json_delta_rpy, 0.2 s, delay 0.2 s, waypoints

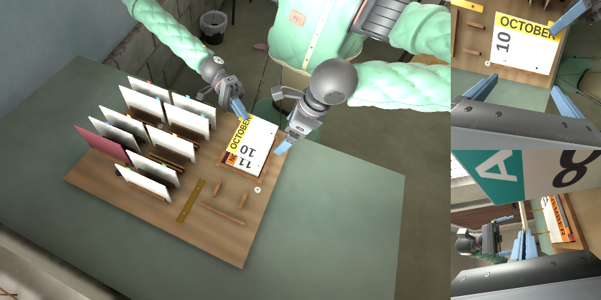R 648 41 937, 45 89 -8, 2 -10 -99, 3. L 660 174 979, 5 -23 -97, -98 -19 0, 110. Base. Camera 1087 260 1530, -45 -29 -85, -57 82 2

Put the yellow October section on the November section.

{"right": {"position": {"x": -0.8, "y": 0.5, "z": -2.9}, "rotation": {"roll": -0.4, "pitch": -0.1, "yaw": 0.1}, "grip": 0.00}, "left": {"position": {"x": 0.4, "y": 0.5, "z": -0.4}}, "base": {"forward": -0.4, "left": 0.4, "turn_left": 0.0}}
